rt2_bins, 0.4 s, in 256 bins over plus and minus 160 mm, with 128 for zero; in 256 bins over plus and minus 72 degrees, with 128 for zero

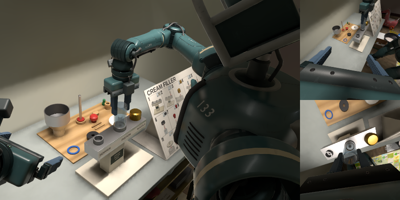R 341 -236 265, 0 0 -100, -64 -77 0, 42. L 457 119 374, 1 -83 -56, -96 15 -24, 110. Base. Camera 209 496 761, 4 -85 -52, -99 -11 10

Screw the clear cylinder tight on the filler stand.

0 128 127 128 128 128 128 123 128 128 128 128 128 128 0 128 128 128
